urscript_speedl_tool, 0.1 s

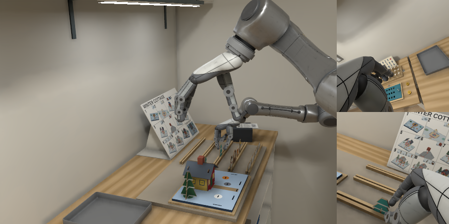R 231 598 1494, -14 94 -32, -91 0 40, 5, tips 16 36 134, 17 66 135, 7 47 80, -11 43 71. L 85 216 741, 0 100 0, 99 0 -13, 104, tips 9 10 133, 25 -112 135, 6 -113 135, -11 -113 131. Base. Camera 1465, -1 27 96, 100 3 0

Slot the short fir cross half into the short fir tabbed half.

speedl(in_tool([0.008, -0.002, 0.060, 0.00, 0.00, 0.00]), a=5) # right
rq_move(255) # right
set_thumb([0.000, 0.000, 0.000]) # right
set_index([0.000, 0.000, 0.000]) # right
set_middle([0.000, 0.000, 0.000]) # right
set_ring([0.000, 0.000, 0.000]) # right
speedl(in_tool([0.000, 0.000, 0.000, 0.00, 0.00, 0.00]), a=5) # left
rq_move(0) # left
set_thumb([0.000, 0.000, 0.000]) # left
set_index([0.000, 0.000, 0.000]) # left
set_middle([0.000, 0.000, 0.000]) # left
set_ring([0.000, 0.000, 0.000]) # left
set_base([0.000, 0.000, 0.00])
